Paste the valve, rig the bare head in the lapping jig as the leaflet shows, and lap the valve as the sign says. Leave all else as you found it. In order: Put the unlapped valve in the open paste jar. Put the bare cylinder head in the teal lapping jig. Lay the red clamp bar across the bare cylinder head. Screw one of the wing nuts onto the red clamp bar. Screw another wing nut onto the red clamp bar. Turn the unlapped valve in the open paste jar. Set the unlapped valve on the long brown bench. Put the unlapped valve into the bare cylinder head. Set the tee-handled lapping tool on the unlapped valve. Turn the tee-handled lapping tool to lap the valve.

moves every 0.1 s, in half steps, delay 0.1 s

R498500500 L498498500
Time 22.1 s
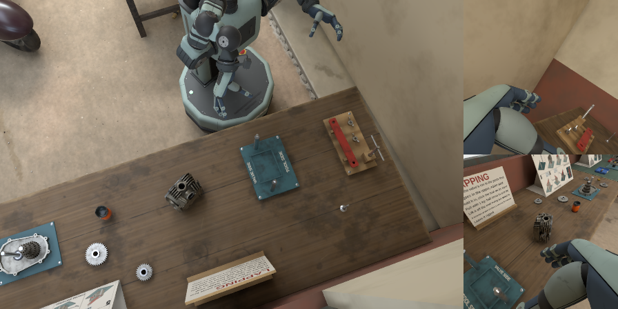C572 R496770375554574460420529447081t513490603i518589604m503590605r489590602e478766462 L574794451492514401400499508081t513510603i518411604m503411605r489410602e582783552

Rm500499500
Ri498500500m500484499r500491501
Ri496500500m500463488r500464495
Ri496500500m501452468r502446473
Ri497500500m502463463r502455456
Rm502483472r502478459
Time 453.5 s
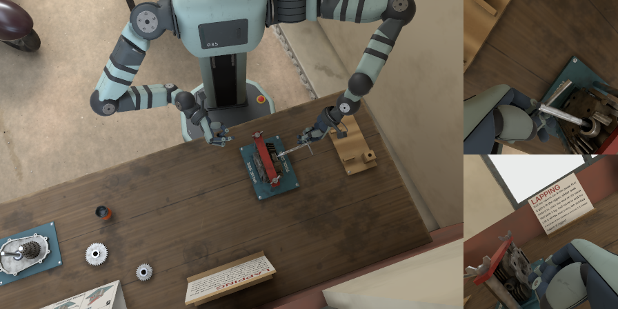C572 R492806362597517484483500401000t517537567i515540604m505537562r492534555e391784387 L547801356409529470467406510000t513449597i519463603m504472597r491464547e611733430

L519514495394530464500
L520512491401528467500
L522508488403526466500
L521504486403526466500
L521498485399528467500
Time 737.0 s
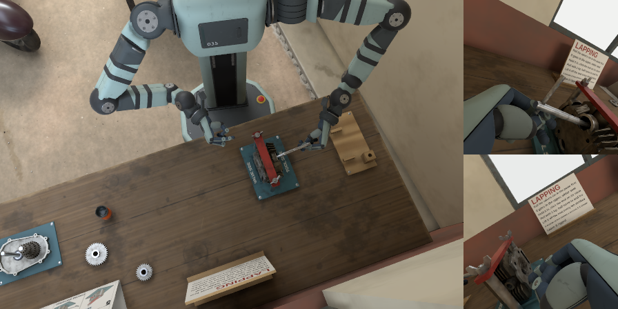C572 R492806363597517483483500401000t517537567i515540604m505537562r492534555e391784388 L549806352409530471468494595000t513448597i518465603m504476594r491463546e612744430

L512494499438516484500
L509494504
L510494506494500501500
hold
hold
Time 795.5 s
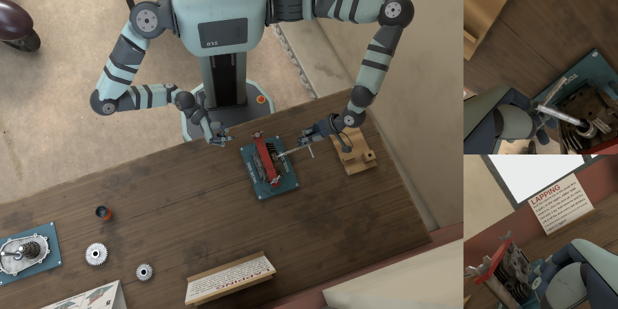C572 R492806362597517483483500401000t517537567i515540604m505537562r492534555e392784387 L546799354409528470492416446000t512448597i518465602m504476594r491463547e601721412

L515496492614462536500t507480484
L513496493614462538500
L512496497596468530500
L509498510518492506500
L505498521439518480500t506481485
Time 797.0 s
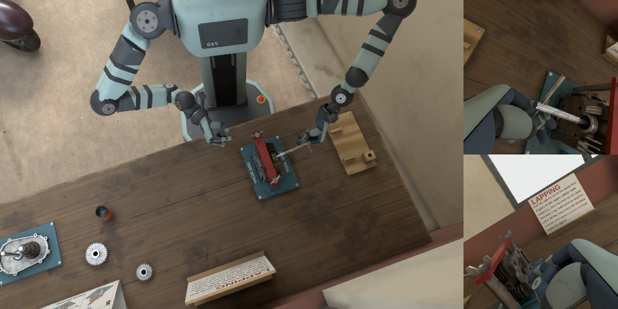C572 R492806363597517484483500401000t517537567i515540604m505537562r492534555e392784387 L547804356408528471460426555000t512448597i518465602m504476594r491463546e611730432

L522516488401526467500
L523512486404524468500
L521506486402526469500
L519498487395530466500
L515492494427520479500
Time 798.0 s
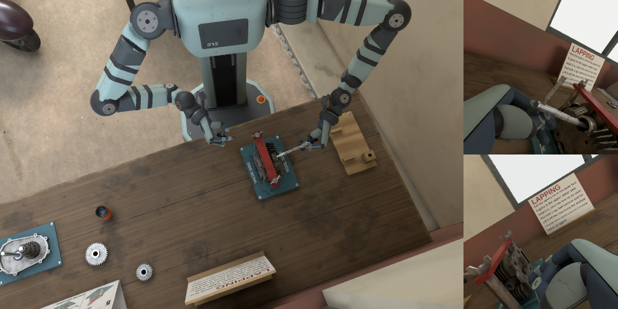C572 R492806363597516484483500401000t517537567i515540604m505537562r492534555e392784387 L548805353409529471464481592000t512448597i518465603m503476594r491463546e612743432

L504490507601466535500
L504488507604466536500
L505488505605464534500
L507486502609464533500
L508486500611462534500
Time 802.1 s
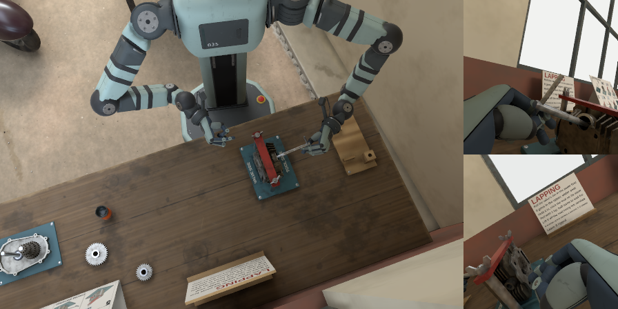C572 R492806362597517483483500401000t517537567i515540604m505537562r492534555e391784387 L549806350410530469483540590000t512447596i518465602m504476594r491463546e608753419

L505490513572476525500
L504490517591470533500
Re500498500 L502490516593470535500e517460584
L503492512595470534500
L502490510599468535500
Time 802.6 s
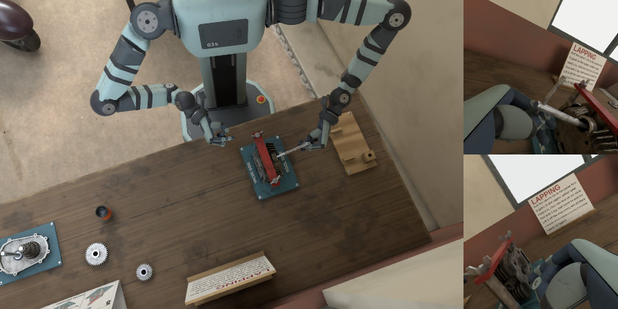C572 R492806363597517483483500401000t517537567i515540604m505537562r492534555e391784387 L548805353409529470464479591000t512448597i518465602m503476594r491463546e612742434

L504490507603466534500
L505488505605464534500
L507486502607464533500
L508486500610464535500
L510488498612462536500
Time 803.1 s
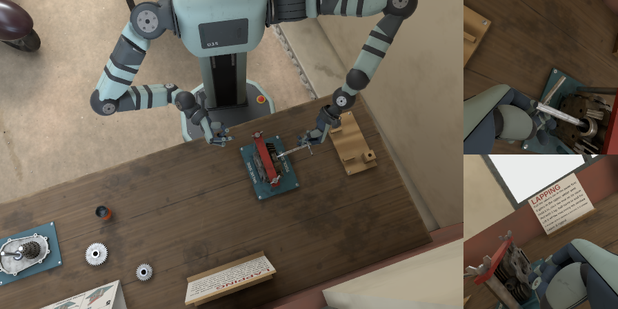C572 R492806362597517483483500401000t517537567i515540604m505537562r492534555e391784387 L547802355409528471464410525000t512448597i518465602m503476594r491463546e608725427

L512490497614462536500
L511492495614462536500
L513494493614462536500
L515496492616462535500
L515496492614462536500
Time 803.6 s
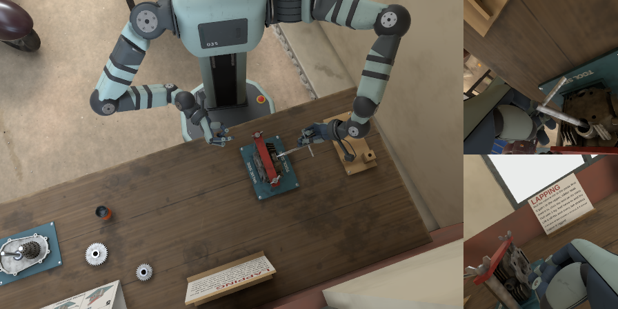C572 R492806362597517483483500401000t517537567i515540604m505537562r492534555e391784387 L546798353409528470501428431000t512448597i518465602m503476594r491463546e600723409

L512496497594468530500
L509496510518492506500
L505498521439518480500
L505504528397530466500
L509510527390532461500
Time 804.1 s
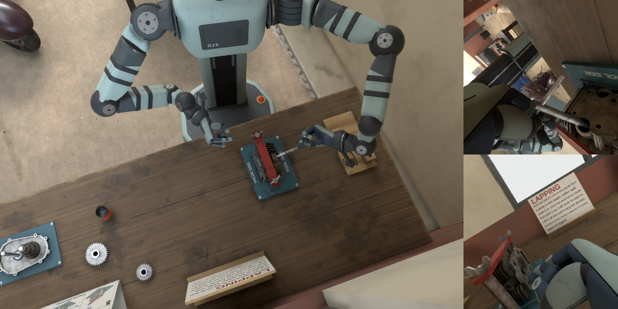C572 R492806362597517483483500401000t517537567i515540604m505537562r492534555e391784387 L546797352409528470517460410000t512448597i518465602m503476594r491463546e599730405

L512516524390534461500e523454568
L515520519390534461500e528482571
L518524514388534462500e535508576
L519524510388532462500e538534577
L520524505391532461500e540560577
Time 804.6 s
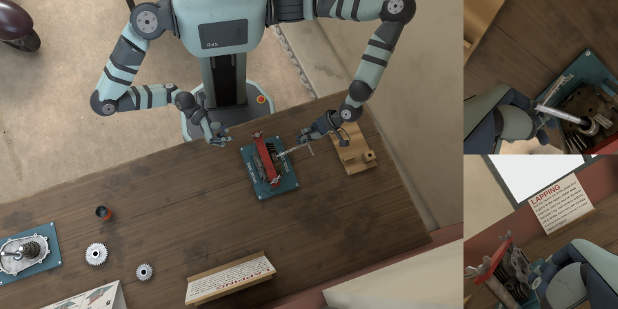C572 R492806362597516484483500401000t517537567i515540604m505537562r492534555e391784387 L546800356408527470476404487000t512448597i518465602m503476594r491463547e605721421

L521524501394530462500e537584575
L521522495394530464500e528594565
L523520492397528466500e516584541
L522516488401526467500
L521512486404526468500
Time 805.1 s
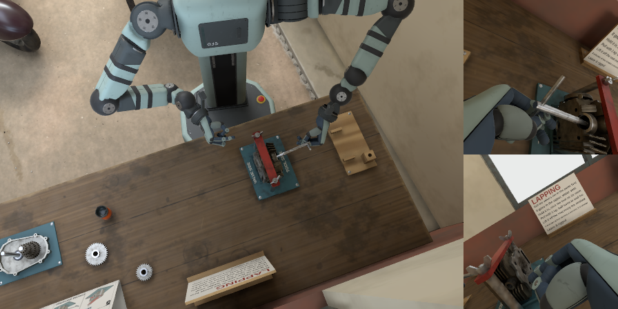C572 R492806363597517483483500401000t517537567i515540604m505537562r492534555e391784387 L548805355408528471461455581000t512448597i518465602m503476594r491463546e613741436

L521506486402526469500
L519498487395530468500
L515492494427520479500
L510490506501496504500
L506488515563476523500
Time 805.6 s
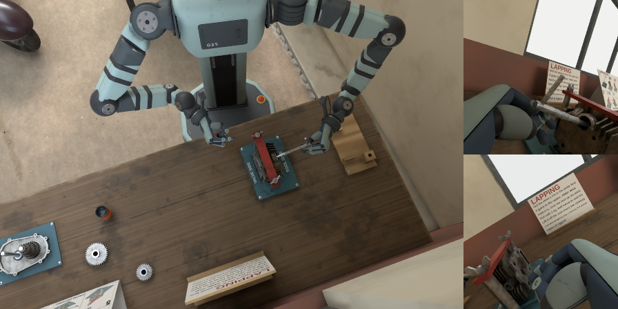C572 R492806362597517483483500401000t517537567i515540604m505537562r492534555e391784387 L549806351409530471479528594000t512448597i518465602m503476594r491463546e609750422

L503488520588470532500
L504490516591470533500e513460577
Re501496498 L505492511597468534500e505464546
L504492507602466537500e496444501
L506490507606464536500e481420457
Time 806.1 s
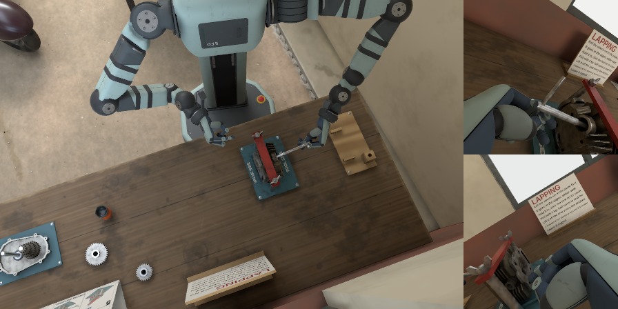C572 R492806363597517484483500401000t517537567i515540604m505537562r492534555e391784387 L548804354409529471461456581000t512448597i518465602m503476594r491463546e613740437

L505486505607464533500e470410435
L507486502609464533500e461424427
L508486500610462535500e459446424
L510488498612462536500e463472425
L511490495614462536500e467502424
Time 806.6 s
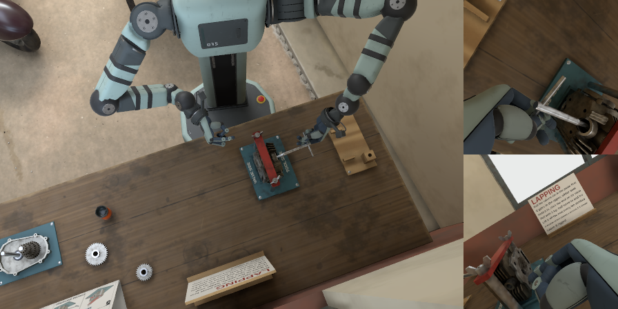C572 R492806362597517483483500401000t517537567i515540604m505537562r492534555e392784387 L546800355409528470475404487000t512448597i518465602m503476594r491463546e603720418

L513492493614462536500e472528427
L515494492614462536500e480552435
L515496492614462536500
L513496493614462536500
L514496497590470529500
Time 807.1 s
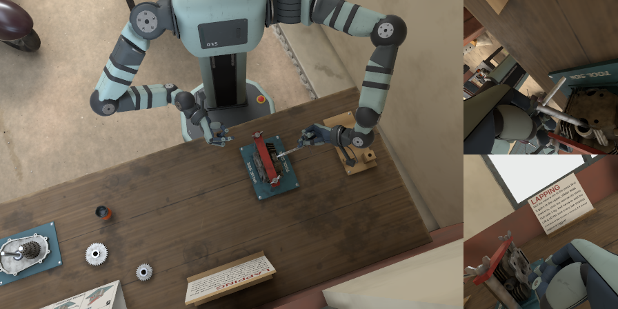C572 R492806362597517483483500401000t517537567i515540604m505537562r492534555e392784387 L546797352409528470513451414000t512448597i518465602m503476594r491463546e599728405

L513498503547484515500
L512500505516494504500
L510500508
hold
L509500512477506491500
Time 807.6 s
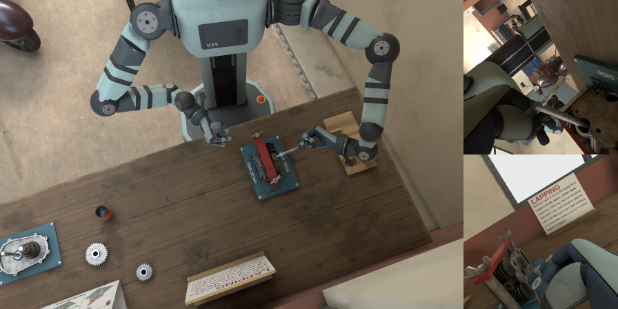C572 R492806362597517483483500401000t517537567i515540604m505537562r492534555e391784387 L546797351409528470529491405000t512448597i518465602m503476594r491463547e599739402

L505498519437518477500
L504500526403528466500
L507508527390534463500
L510514524390534461500
L514518521389534459500
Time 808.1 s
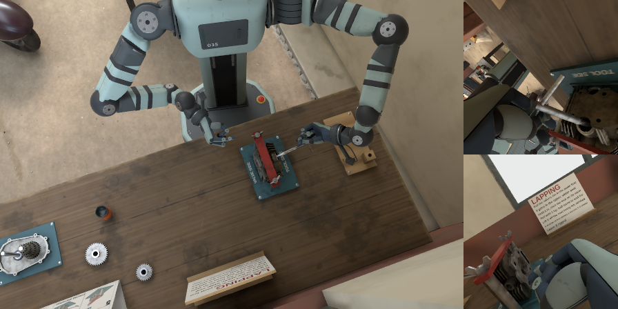C572 R492806362597517483483500401000t517537567i515540604m505537562r492534555e392784387 L545797354409527469506435424000t512448597i518465602m503476594r491463546e600725409

L516522517389534459500
L517524512390534461500e537520575
L518524508390532463500e542550578
L521524503392532463500e540574577
L520522499394530462500e532590572
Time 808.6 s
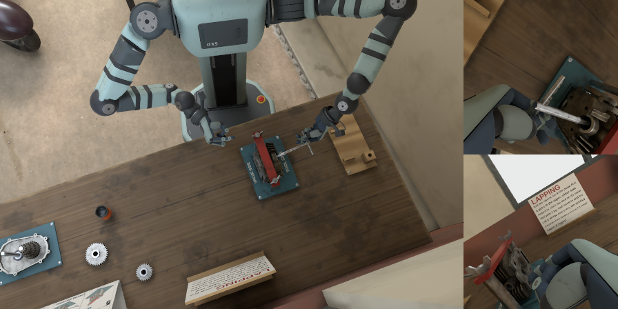C572 R492806363597516484483500401000t517537567i515540604m505537562r492534555e392784387 L546802356408527471467407516000t512448597i518465602m503476594r491463546e608724427

L521520495396528464500e526590564
L522518490399528467500e513576526
L524514488402526469500
L521510486404526468500
L521502486399528467500
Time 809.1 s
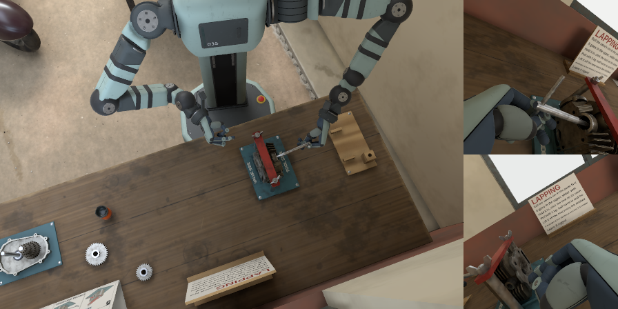C572 R492806363597517483483500401000t517537567i515540604m505537562r492534555e392784387 L548806353409529471464478591000t512448597i518465602m503476594r491463546e612743431

L517494487397530468500
L512492499452512487500
L509490510530486513500
L504488517579472530500
L502488518591468535500
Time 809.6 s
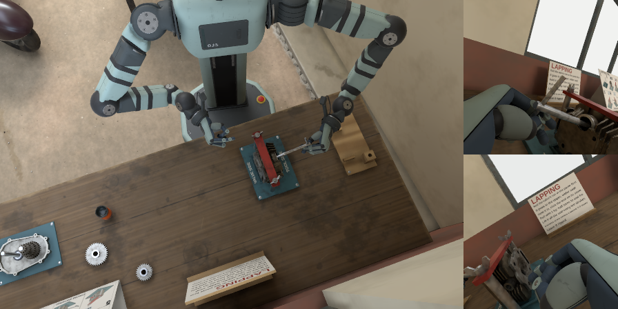C572 R492806362597517483483500401000t517537567i515540604m505537562r492534555e392784387 L549805351409530471475517595000t512448597i518465602m503476594r491463547e610747425

L503492514593468535500e510464567
L504492509599468535500e501460531
L504490507604466536500
L505488505605464534500
L505486503607464533500
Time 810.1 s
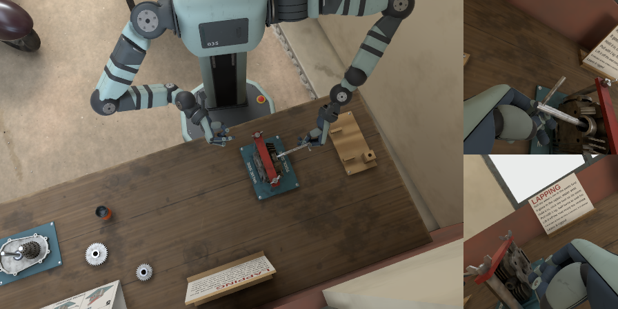C572 R492806363597517483483500401000t517537567i515540604m505537562r492534555e392784387 L547803355409528471460427555000t512448597i518465602m503476594r491463546e611730432

L506486501610464535500
L508488500612462536500
L510490498614462536500
L511490495614462536500
L513492493614462536500
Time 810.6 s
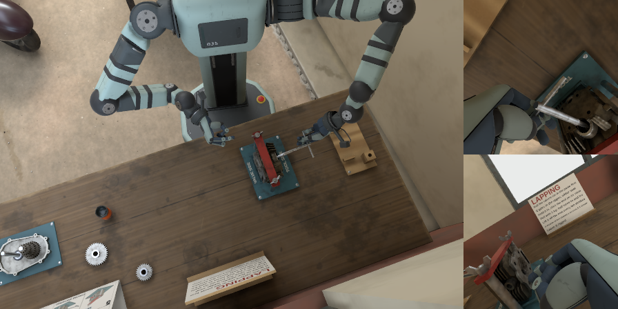C572 R492806363597517483483500401000t517537567i515540604m505537562r492534555e392784387 L546800355409528470482407468000t512448597i518465602m503476594r491463546e603720416

L515496492614462536500
L513496493614462536500
L513496495605466534500
L510496506536488512500
L505498519451514483500
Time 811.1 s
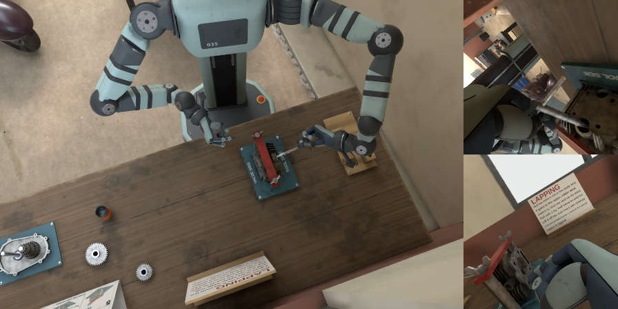C572 R492806362597517483483500401000t517537567i515540604m505537562r492534555e392784387 L546797351409528470523476406000t512448597i518465602m503476594r491463546e598734402

L503502528401528467500
L507510529390532463500e514428558
L512516524388534462500e521452567
L515520519390534461500e526474570
L516522515390534461500e532500572
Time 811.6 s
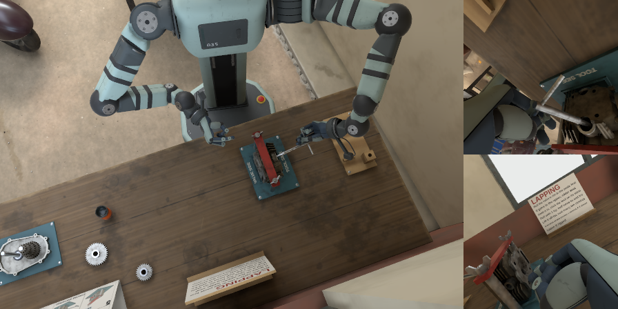C572 R492806362597516483483500401000t517537567i515540604m505537562r492534555e391784387 L545799355409527470489412454000t512448597i518465602m503476594r491463547e603720417

L519524510390532461500e537530573
L520524505390532461500e540556577
L521524501392530463500e537580575
L520522497394530464500e532594572
L521520493397528466500e520586549
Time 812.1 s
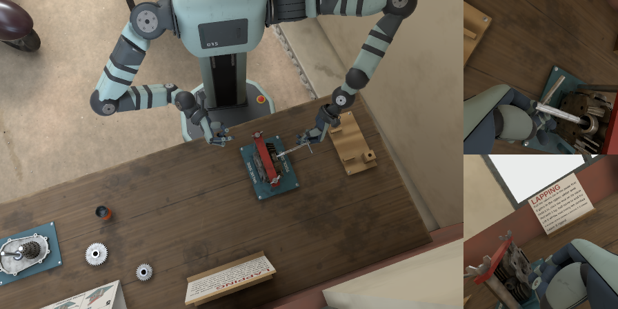C572 R492806363597517484483500401000t517537567i515540604m505537562r492534555e391784387 L547803356408528471462418543000t512448597i518465602m503476594r491463546e610729432

L522516488401526467500
L523512486404526468500
L521508486402526469500
L519500487395528468500
L517494492402528471500
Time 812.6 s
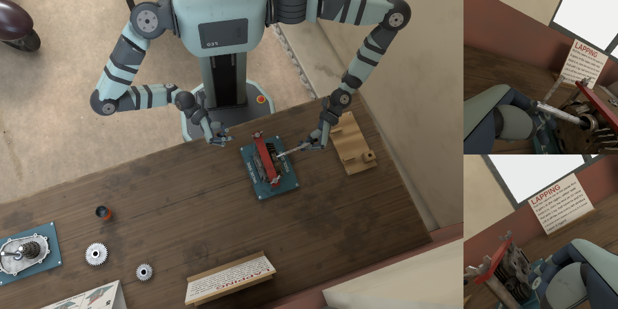C572 R492806362597517483483500401000t517537567i515540604m505537562r492534555e391784387 L549806352409530471468494595000t512448597i518465602m503476594r491463546e612744429

L512492499438516482500
L511494503
L510494506494500501500
hold
hold
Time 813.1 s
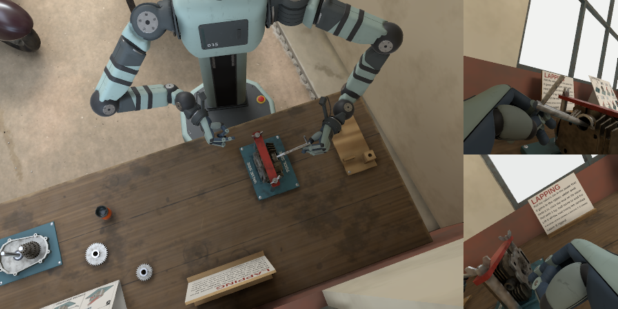C572 R492806362597517483483500401000t517537567i515540604m505537562r492534555e391784387 L549805351409530470483540590000t512448597i518465602m503476594r491463546e608753420

L510494506536486514500t506481486
L507492513575474527500
L505490519593470535500
Re500498500 L504492517593470535500e517458586
L503492512595470534500t507480485
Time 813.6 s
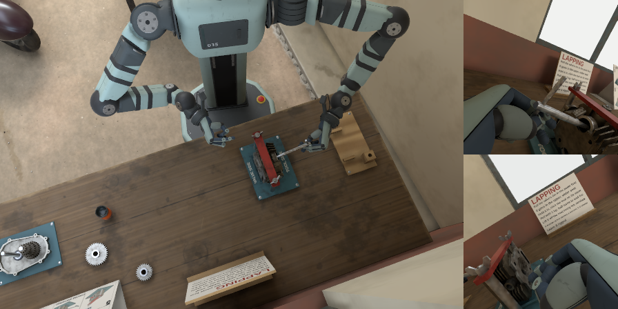C572 R492806362597517483483500401000t517537567i515540604m505537562r492534555e391784387 L549805352409529470468497595000t512448597i518465602m503476594r491463546e612744430

L502492510599468533500
L504490507605466534500
L505488505607464533500
L507486502607464533500
L506486501610464535500
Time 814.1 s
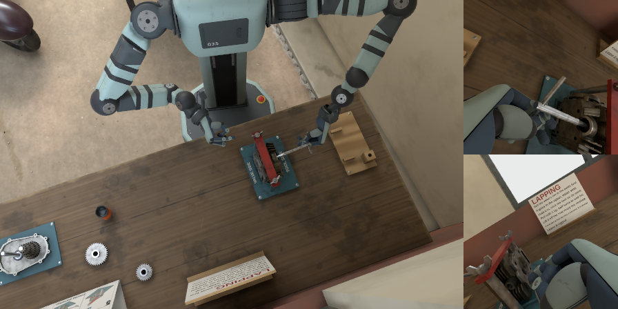C572 R492806362597517483483500401000t517537567i515540604m505537562r492534555e391784387 L547803355409528471461419543000t512448597i518465602m503476594r491463546e610729431

L508488498612462536500
L509490496614462536500
L511492495614462536500
L513494493614462536500
L513496493616462535500
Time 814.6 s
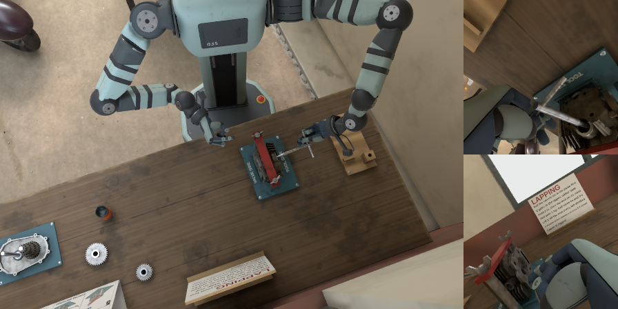C572 R492806362597517483483500401000t517537567i515540604m505537562r492534555e391784387 L546799354409528470492416447000t512448597i518465602m503476594r491463547e601721412

L513496493616462537500
L511496495594468530500
L508498508516492504500
L503498522439518480500
L503504530399530465500
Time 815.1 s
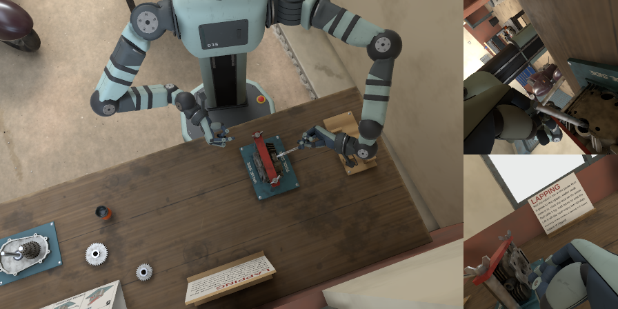C572 R492807362597517483483500401000t517537567i515540604m505537562r492534555e391784387 L546797351409528470523475406000t512448597i518465602m503476594r491463546e599734403

L507512527390534461500
L512516522388534462500e523456568
L515520519390534461500e530484573
L518524514390534461500e535508576
L519526510390534461500e537534573
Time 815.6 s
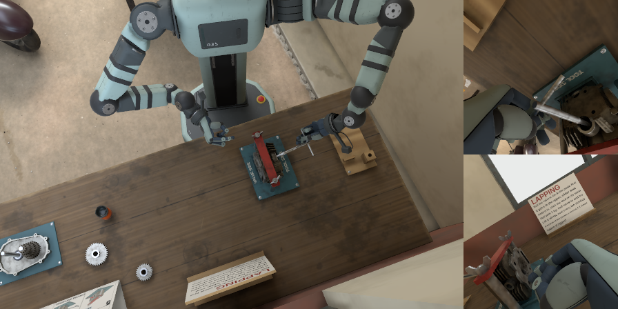C572 R492806362597517483483500401000t517537567i515540604m505537562r492534555e391784387 L545799356409527470483407467000t512448597i518465602m504476594r491463547e603720418

L520524505390532463500e540562577
L520524499392530465500e537586575
L521522495396528464500e529594569
L521520493399528465500
L522516488401526467500
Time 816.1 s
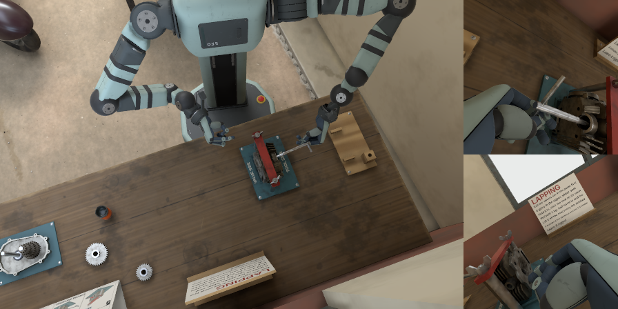C572 R492806363597517483483500401000t517537567i515540604m505537562r492534555e391784387 L547804355408528471460433562000t512448597i518465602m504476594r491463546e612735435

L521512486402526469500
L521506486402526469500
L519498487395530466500
L515492494427520479500
L510490506501496504500
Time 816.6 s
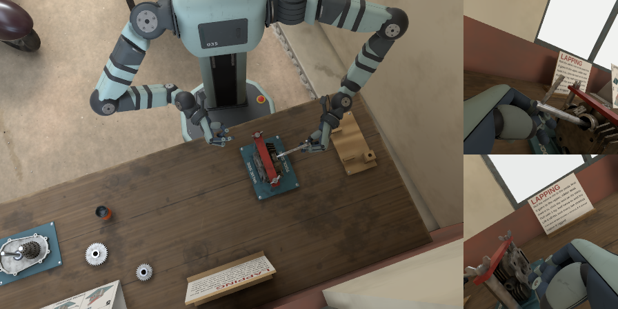C572 R492806362597517483483500401000t517537567i515540604m505537562r492534555e391784387 L549806351409531471478526594000t512448597i518465603m504476594r491463546e609750422

L506488515564476525500
L503488520588470532500
L504492516593470533500e513462577
L502492510597468534500
L504490507601466535500
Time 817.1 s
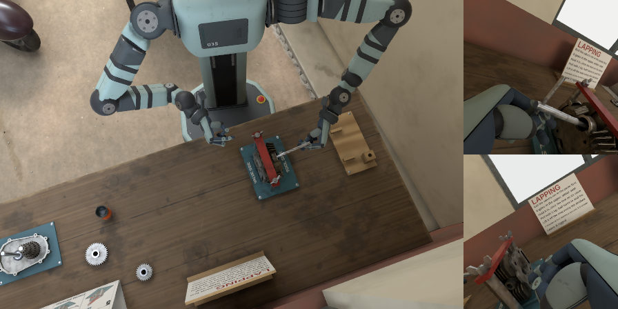C572 R492806363597517483483500401000t517537567i515540604m505537562r492534555e391784387 L548804354409529471463473589000t512448597i518465603m504476594r491463546e613742435

L504488507606464536500
L505488505606464536500
L507488502608464535500
L508488500611464534500
L510488498613462534500
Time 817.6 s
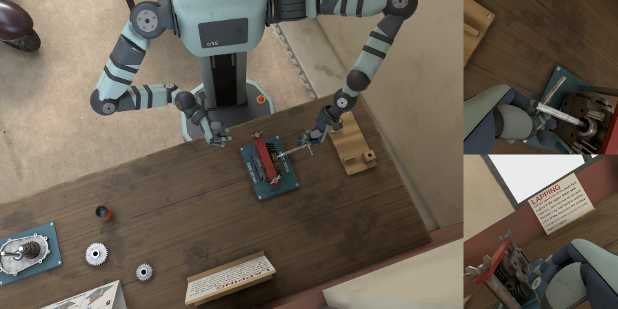C572 R492806363597517483483500401000t517537567i515540604m505537562r492534555e392784387 L547801355408527471469405508000t512448597i518465603m503476594r491463546e606721422

L511490495614462536500
L513492493614462536500
L513496493614462536500
L513496493614462536500
L513496493614462536500
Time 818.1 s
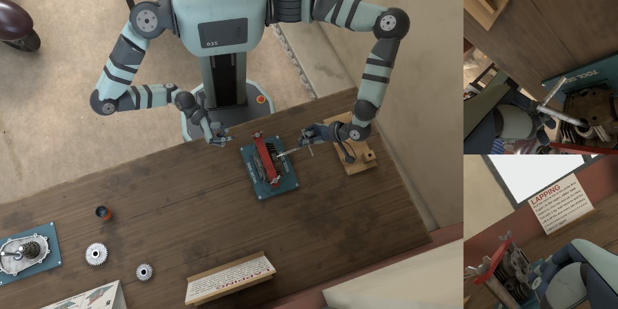C572 R492806362597517483483500401000t517537567i515540604m505537562r492534555e392784387 L546798353409528470504434425000t512448597i518465602m503476594r491463547e599724407

L511496501
L506498515482504494500
L502500526417524473500
L505506530392532465500
L510514524390534461500
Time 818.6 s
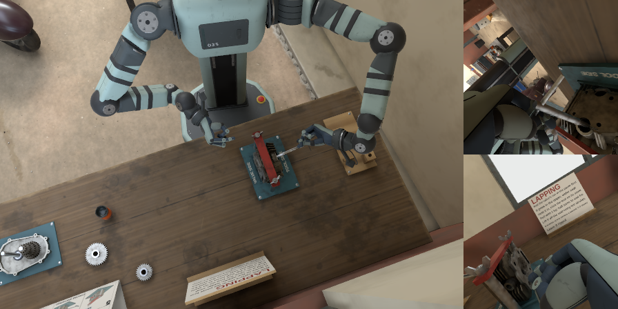C572 R492806362597517483483500401000t517537567i515540604m505537562r492534555e392784387 L546797353409528470514452413000t512448597i518465602m504476594r491463546e599728405

L514520521390534461500e524466570
L516522517388534462500e531492577
L517524512388532462500e535520576
L518524508390532461500e540544577
L519524503392530463500e540572577
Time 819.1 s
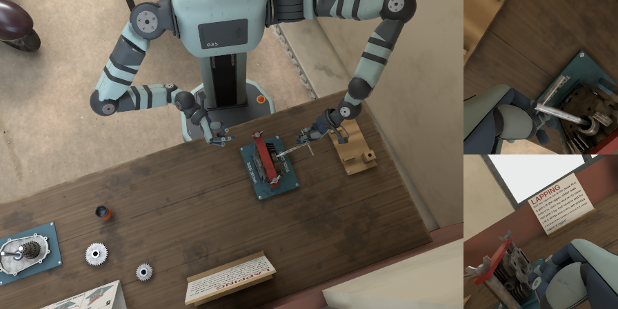C572 R492806362597516483483500401000t517537567i515540604m505537562r492534555e391784387 L546801356408527470473404496000t512448597i518465602m504476594r491463547e606721423

L520524497394530464500e534592572
L521520493397528466500
L522518490399528465500
L522514488403526466500
L521510486404526468500
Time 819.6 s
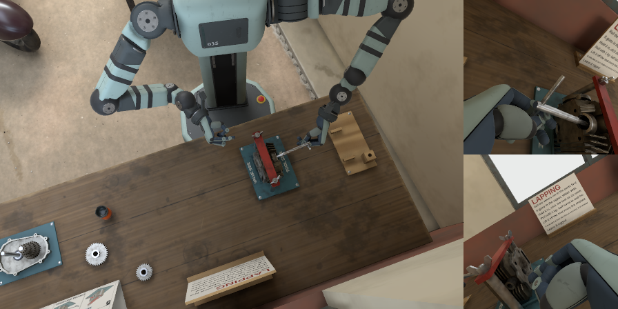C572 R492806363597517483483500401000t517537567i515540604m505537562r492534555e391784387 L548805355408528472461454579000t512448597i518465602m504476594r491463546e613740437

L521504486400528469500
L517496487395530468500
L509496494422522478500
L500498498463508491500
L492500500
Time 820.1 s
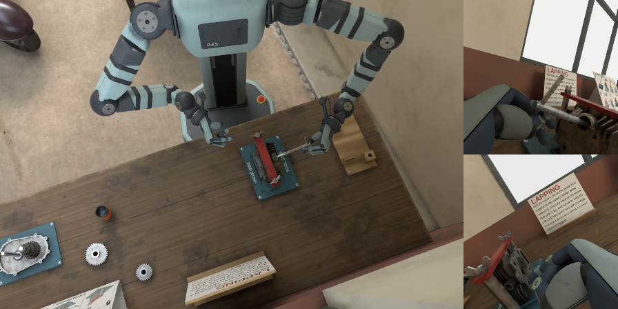C572 R492806362597517483483500401000t517537567i515540604m505537562r492534555e391784387 L549806350409530471482536592000t513448597i518465603m504476594r491463546e608752420

L485502499497500503500
L485502498
hold
hold
hold
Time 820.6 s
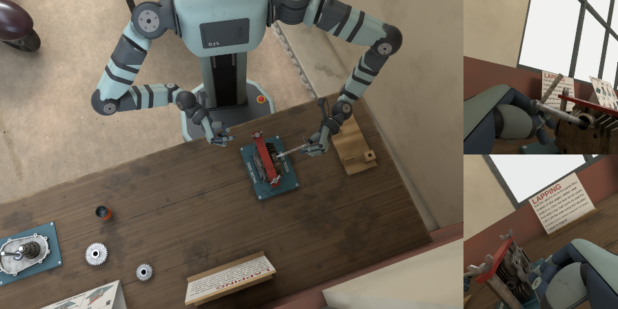C572 R493806363597517484483500401000t517537567i515540604m505537562r492534555e392784387 L548806350410529469482541590000t513447597i518465603m504476594r491464546e607754418

L501496504
L508494506
L514494507
L515492509505498505500
L509492510539488515500
